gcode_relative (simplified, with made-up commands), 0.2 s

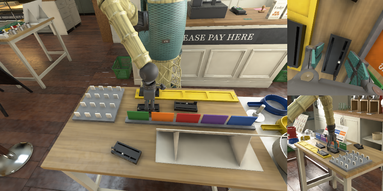R 722 -156 828, 0 -1 -100, 100 -8 0, 74. Base. Camera 1239 -171 1408, -72 -2 -69, 2 100 -6

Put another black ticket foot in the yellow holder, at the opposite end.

G91 G1 X0.6 Y-0.3 Z-2.3
